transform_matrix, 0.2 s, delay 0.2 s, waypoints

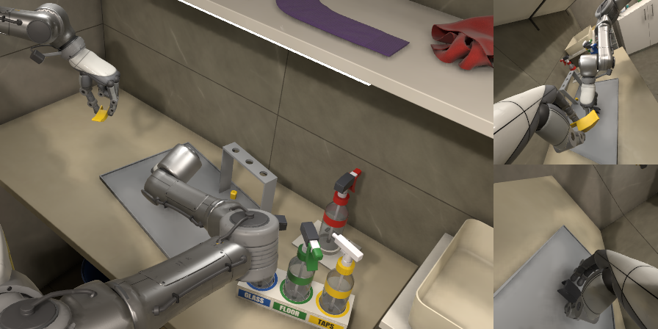R 602 226 34, 24 -2 -97, 11 99 0, 42, tips 14 22 134, 26 80 136, 6 80 136, -11 43 71. L 510 382 253, 3 -4 -100, -63 77 -5, 7, tips 16 -34 134, 17 -67 135, 7 -49 68, -11 -47 60. Base. Camera 29 -606 976, 55 55 -63, 76 -65 10
right matrix: -0.964 0.114 0.239 0.602 0.111 0.994 -0.024 0.226 -0.240 0.003 -0.971 0.034; gripper: 0.042; thumb: 0.014 0.022 0.134; index: 0.026 0.080 0.136; middle: 0.006 0.080 0.136; ring: -0.011 0.043 0.071
left matrix: -0.775 -0.632 0.030 0.510 -0.632 0.773 -0.043 0.382 0.004 -0.053 -0.999 0.253; gripper: 0.007; thumb: 0.016 -0.034 0.134; index: 0.017 -0.067 0.135; middle: 0.007 -0.049 0.068; ring: -0.011 -0.047 0.060
base: 0.000 0.000 0.000

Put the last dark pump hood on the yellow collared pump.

right matrix: -0.964 0.115 0.241 0.603 0.113 0.993 -0.023 0.226 -0.242 0.005 -0.970 0.028; gripper: 0.041; thumb: 0.014 0.024 0.134; index: 0.026 0.078 0.136; middle: 0.006 0.078 0.136
left matrix: -0.777 -0.629 0.027 0.509 -0.630 0.775 -0.047 0.382 0.009 -0.053 -0.999 0.253; gripper: 0.000; thumb: 0.018 -0.055 0.127; index: 0.020 -0.046 0.128; middle: 0.007 -0.048 0.068; ring: -0.011 -0.046 0.060
